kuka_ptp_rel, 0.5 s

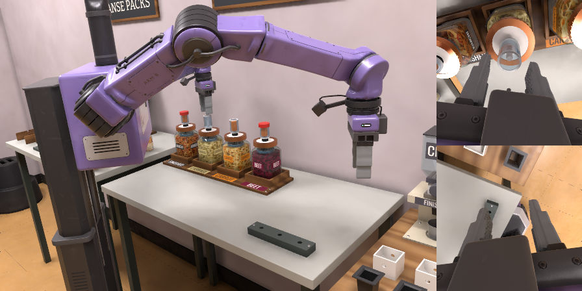R joints 128 26 19 65 -10 -82 44, 616 -360 263, 0 0 -100, -28 -96 0, 51. L joints 139 115 57 125 -43 -143 86, 329 470 243, 0 1 -100, 28 -96 0, 48. Torso joints 800. Base. Camera 263 -1122 593, 6 95 -30, 99 -9 -9

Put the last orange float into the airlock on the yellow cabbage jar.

R: PTP_REL {A1 0.02, A2 0.06, A3 -0.02, A4 0.07, A5 -0.04, A6 0.07, A7 -0.04}
L: PTP_REL {A1 -0.77, A2 -0.24, A3 0.78, A4 0.08, A5 0.19, A6 0.28, A7 -0.07}
